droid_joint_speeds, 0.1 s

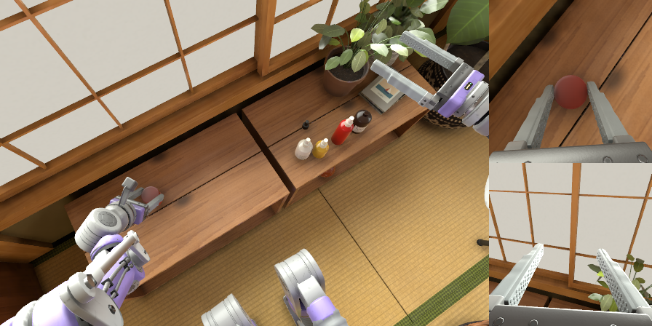R joints 50 19 150 100 66 86, 400 -399 757, 96 26 -7, 25 -97 -6, 80. L joints 5 60 149 32 60 114, 538 127 354, 36 -41 -84, -76 -65 -1, 49. Torso joints 71. Camera 222 17 1226, 28 -17 -94, -52 -85 0

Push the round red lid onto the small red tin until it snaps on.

[0.00, 0.00, 0.00, 0.00, 0.00, 0.00, 0.00, 0.00, 0.00, 0.00, 0.00, 0.00, 0.00, 0.51, 0.000]
